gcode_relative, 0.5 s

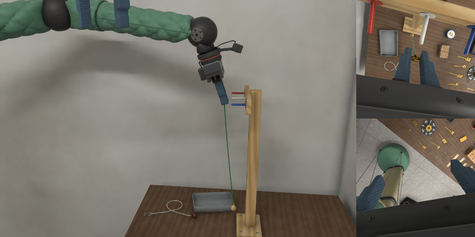R 426 -481 687, 0 0 -100, 0 -100 0, 110. L 874 -375 445, 20 -25 -95, -78 -62 0, 15. Camera 132 -993 693, 64 71 -30, 74 -67 -3

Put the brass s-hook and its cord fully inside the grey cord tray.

T1 G91 G1 X-0.1 Y-0.2 Z0.0
T2 G91 G1 X2.7 Y39.4 Z57.7 A1.2 B0.9 C0.1 S11.9
